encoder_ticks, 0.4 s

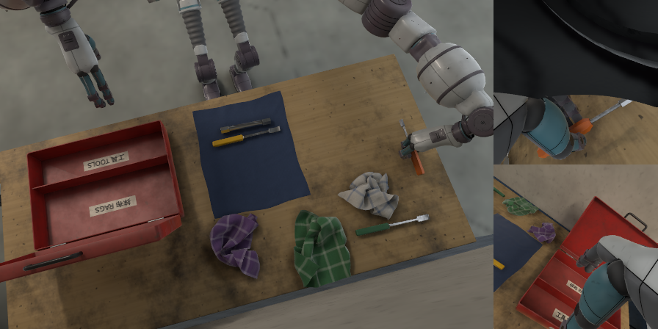R joints 55 103 19 126 -80 83 -140, 524 -399 1171, 0 0 -100, 100 0 0, 119, tips 21 -14 152, 30 130 154, 6 130 155. L joints 119 35 -67 28 107 -102 -101, 903 452 848, 1 0 -100, 12 99 0, 18, tips 21 -38 153, 29 -76 155, 6 -76 154. Torso joints 283. Base. Camera 1134 -157 2020, -29 6 -96, 31 95 -4
2673,3224,2262,3485,1143,2989,454,119,21,-14,152,30,130,154,6,130,155,3401,2451,1290,2370,3260,884,901,18,21,-38,153,29,-76,155,6,-76,154,283,0,0,2048

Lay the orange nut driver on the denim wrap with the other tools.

2673,3224,2262,3485,1143,2989,454,119,21,-14,152,30,130,154,6,130,155,3373,2537,1318,2560,3281,909,1025,3,23,-58,147,29,-62,150,6,-68,151,283,0,0,2048
